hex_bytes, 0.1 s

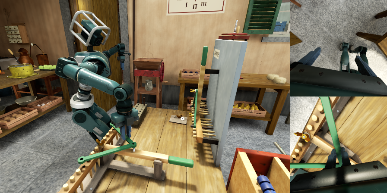R -88 414 565, 0 100 0, 80 0 60, 17. L -234 293 1541, 0 100 0, 28 0 -96, 110. Base. Camera 571, 0 37 93, 100 1 0

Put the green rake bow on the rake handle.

8047FB80C800800800FEB800800800800800800000800800800
